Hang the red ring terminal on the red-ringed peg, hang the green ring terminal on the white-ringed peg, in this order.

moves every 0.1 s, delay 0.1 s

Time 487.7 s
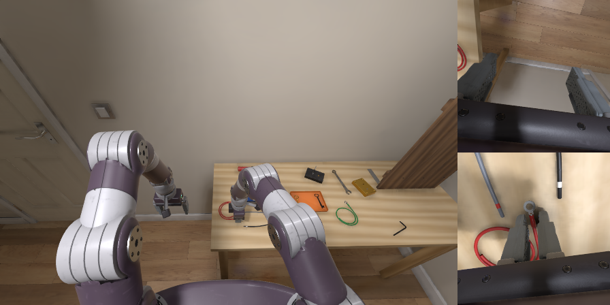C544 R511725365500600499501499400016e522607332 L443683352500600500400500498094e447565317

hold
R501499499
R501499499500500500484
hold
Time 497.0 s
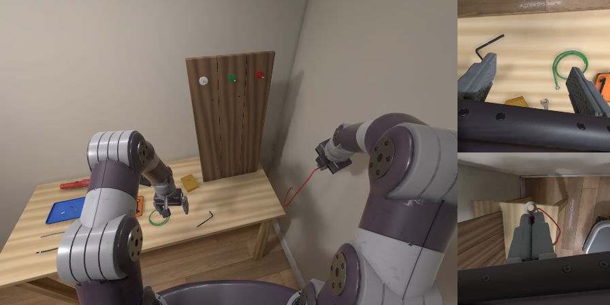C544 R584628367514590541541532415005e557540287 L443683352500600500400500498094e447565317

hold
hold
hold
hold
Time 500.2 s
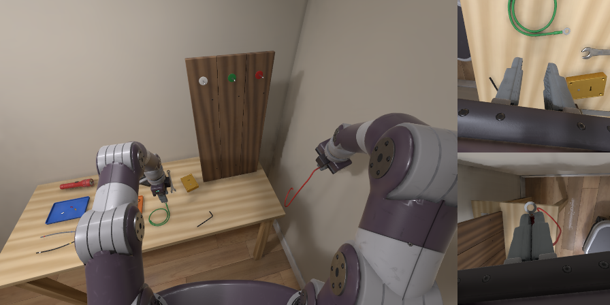C544 R584628367514590541541532415005e556540287 L425692375500600499484500599031e436584328

L494506507501518500500
L494507506501518500495
L494506507501518500500
L495507507500518500500
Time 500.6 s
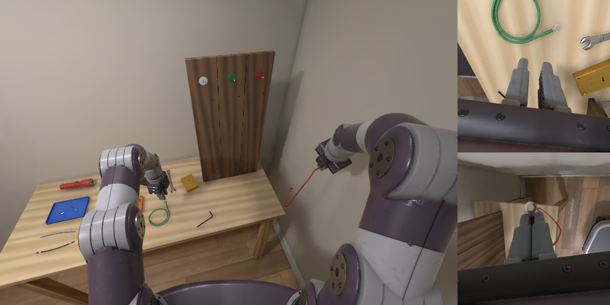C544 R584628367514590541541532415005e556540287 L423695378500600500513500599018e435589330

L495508505500518500500
L495508505501518500500
L496508505501519500500
L496509504501519500500
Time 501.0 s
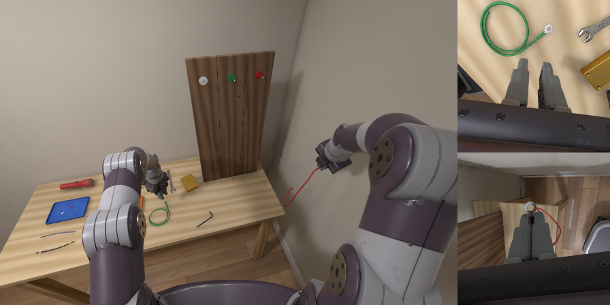C544 R584628367514590541541532415005e556540287 L420699381500600500540500591018e433594331

L497510503501518500500
L497510503501518500500
L497510502500518500500
L498510502500518500500
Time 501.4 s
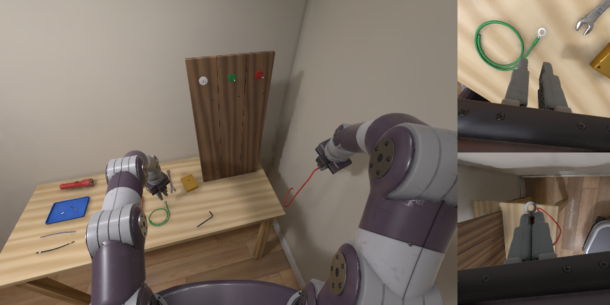C544 R584628367514590541541532415005e556540287 L419703383500600500565500576018e432600333

L499510502501518500500
L499510501501516500500
L499511499500511500500
L499510499501507500500
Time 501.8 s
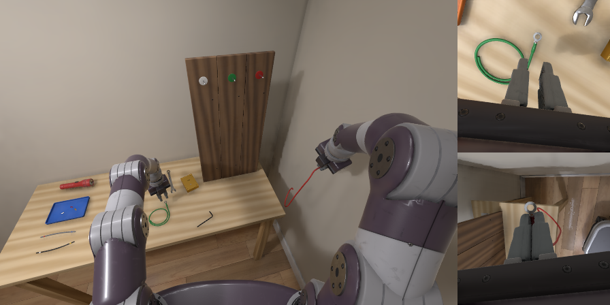C544 R584628366514590541541532415005e556540287 L418708384500600500583500556018e432605333

L500506499
hold
L501499499500500500500
hold
hold
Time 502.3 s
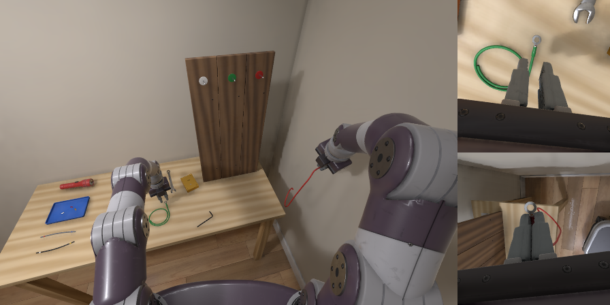C544 R584628366514590541541532415005e556540287 L418711384500600500586500550018e432608334

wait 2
L500498499
hold
L500498498
hold
L500499499
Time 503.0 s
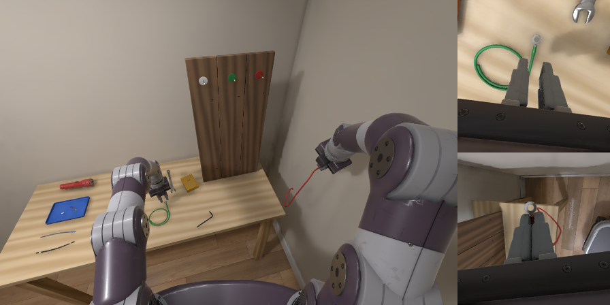C544 R584628366514590541541532415005e556540287 L418711384500600500586500551018e432608334

hold
L500502500
L500508500500501501500
L501517500
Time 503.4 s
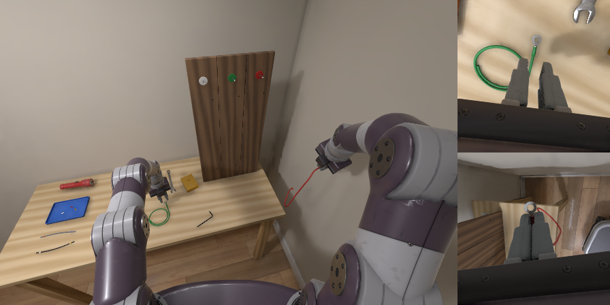C544 R584628367514590541541532415005e556540287 L418712384500600500586500550018e432608334

L501526500500502500500
L500526500
L500520499501501500500
L500513499501501500500
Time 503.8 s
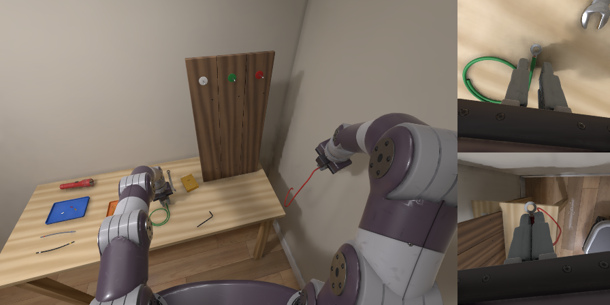C544 R584628366514590541541532415005e557540287 L418723385500600499588501548018e432619334

L500507499
hold
L500500499
hold
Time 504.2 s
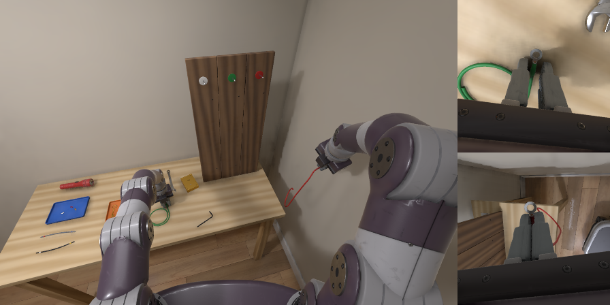C544 R584628366514590541541532415005e556540287 L418726385500600500588500548018e432623334

hold
L501499499500500500482
hold
L500499499
hold
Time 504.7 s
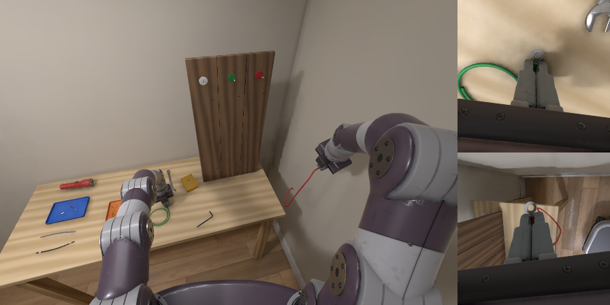C544 R584628366514590541541532415005e556540287 L418726385500600500588500548005e432623334

hold
hold
R496495503501498500500 L500492499
R491490508502496499500 L500483499
R488487511507494497500 L500470499
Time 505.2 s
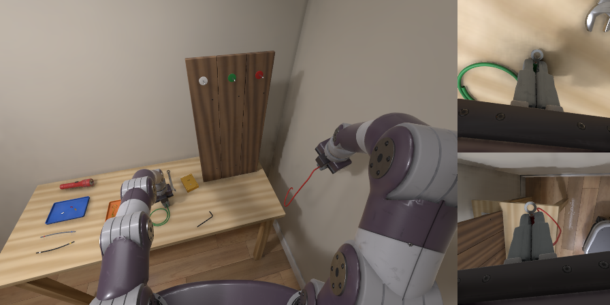C544 R583627367514590541542532415005e556540287 L418725385500600500588500548005e432622334

R487486513512493495500 L500459499501499500500
R488486513514491493500 L501452499503498501500
R489485513514490492500 L501449499504497501500
R488486513514491492500 L501447499505497501500
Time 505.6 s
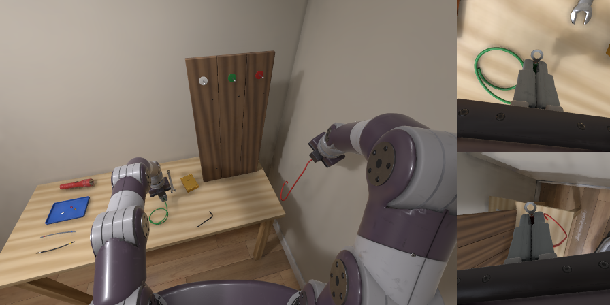C544 R577621374515580558556541428005e553539283 L418706385498600504587499549005e433599332

R488486513515491492500 L500447500507496501500
R488485513515491492500 L501448501507496502500
R487485512515492492500 L501448500507497502500
R486485512515492491500 L502447500507497501500
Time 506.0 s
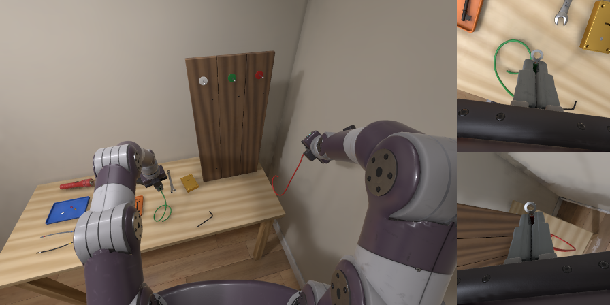C544 R573616380516566574568547444005e552538281 L418686385496599514584496553005e434583327

R487484512515492491500 L502447499507497501500
R487484512515492491500 L505448497508498501500
R487484512516493491500 L509449494508498501500
R487485512516494491500 L514451490507499501500
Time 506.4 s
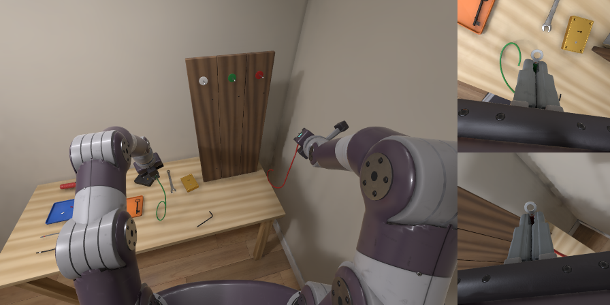C544 R567609386514546588580547463005e551539281 L420663385493596525582491556005e437565317

R487484511516494491500 L518453487507500501500
R487483511516494491500 L522456484507501500500
R486483512515494491500 L525460481507502500500
R481481516511492490500 L528465479505503499500
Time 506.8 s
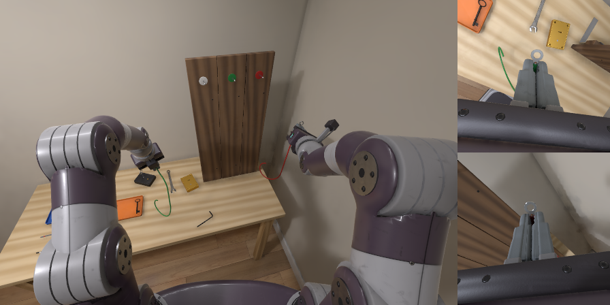C544 R561602391510522597589541481005e550542285 L427643380492593537582486555005e443550303

R477479519507490488500 L528471479503504499500
R474478521503488486500 L521480484501504499500
R473478522501487486500 L514489489
R473478523501487487500 L507495494
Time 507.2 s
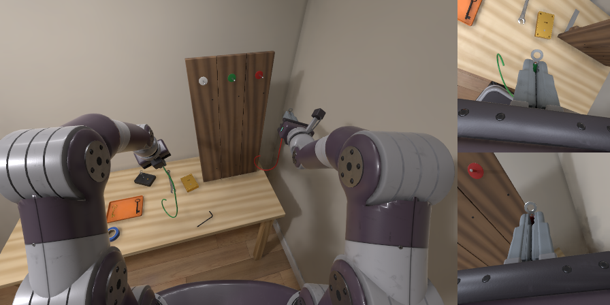C544 R550592401497509600597523501005e549543291 L438630372494590543585482549005e449541288

R474478524502487487500 L502498498500501500500
R476478526502487487500
R479480526502488489500
R485485521502492494500
